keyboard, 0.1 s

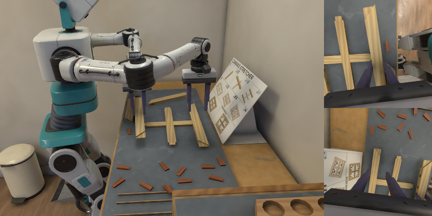R 136 461 915, 0 100 0, -100 0 -3, 58. L -127 533 1029, -1 100 1, -99 -1 -12, 39. Base. Camera 613, -1 45 89, 100 3 0

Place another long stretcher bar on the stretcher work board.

L> a3 f8 s7 e1 x10
